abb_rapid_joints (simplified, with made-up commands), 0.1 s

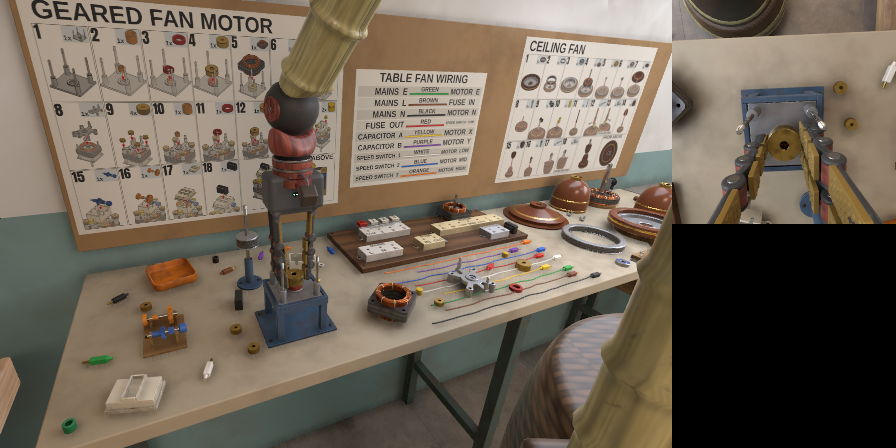R joints -50 20 37 87 1 38 24, 394 435 114, -2 -1 -100, -42 91 0, 33. Torso joints 267. Camera -174 368 459, 91 -1 -41, 1 -100 4
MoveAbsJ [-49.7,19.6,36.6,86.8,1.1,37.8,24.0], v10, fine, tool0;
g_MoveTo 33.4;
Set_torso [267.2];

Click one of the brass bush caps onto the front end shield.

MoveAbsJ [-49.6,20.3,36.9,86.5,1.2,37.1,23.8], v60, fine, tool0;
g_MoveTo 22.1;
